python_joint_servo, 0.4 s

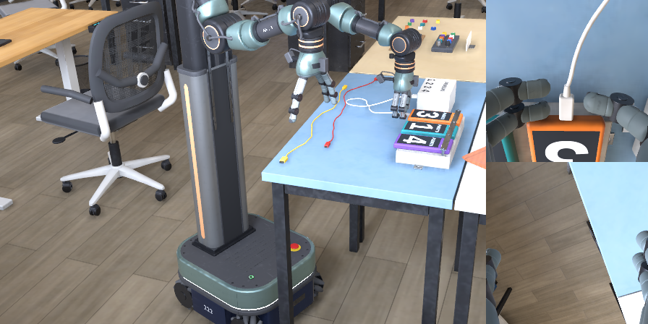R joints 26 0 86 0 -112 -90, 545 -238 233, 0 0 -100, 0 100 0, 126, tips 0 -75 146, 12 74 147, -12 74 147. L joints 20 -1 60 -1 -80 -72, 516 230 41, 0 0 -100, -30 95 0, 28, tips 0 23 130, 12 -22 130, -12 -22 131. Torso joints 902. Base. Camera 1496 -1388 839, -65 61 -45, 71 70 -7
right.servo_j([0.457, 0.000, 1.502, -0.001, -1.959, -1.571])
right.gripper.move(0.126)
right.move_thumb(0.000, -0.075, 0.146)
right.move_index(0.012, 0.074, 0.147)
right.move_middle(-0.012, 0.074, 0.147)
left.servo_j([0.350, -0.014, 1.046, -0.012, -1.395, -1.259])
left.gripper.move(0.028)
left.move_thumb(0.000, 0.023, 0.130)
left.move_index(0.012, -0.022, 0.130)
left.move_middle(-0.012, -0.022, 0.131)
torso.move(0.902)
base.move(0.000, 0.000, 0.000)

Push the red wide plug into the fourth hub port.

right.servo_j([0.456, 0.000, 1.504, -0.001, -1.960, -1.571])
left.servo_j([0.309, -0.019, 1.164, -0.016, -1.471, -1.241])
